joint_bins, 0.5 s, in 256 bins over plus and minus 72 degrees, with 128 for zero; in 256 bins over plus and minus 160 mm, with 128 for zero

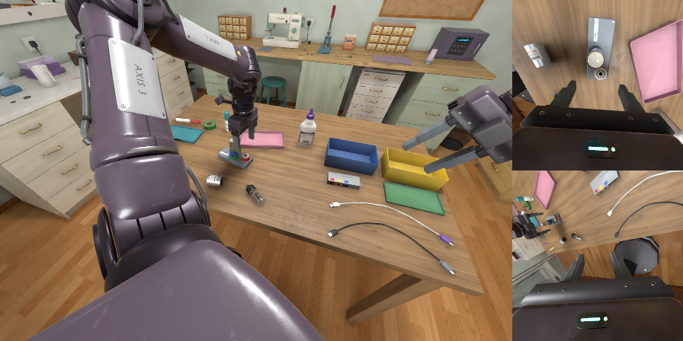R joints 126 -3 -117 55 -57 71 151, 528 116 297, -24 46 -86, 23 -83 -51, 50. L joints -17 132 -17 92 -49 38 40, 409 565 108, 0 0 -100, 92 39 0, 80. Torso joints 611. Camera 103 69 545, 41 57 -71, 81 -59 0

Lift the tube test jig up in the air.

111 139 143 127 140 128 118 115 110 118 135 125 136 116 131 176 128
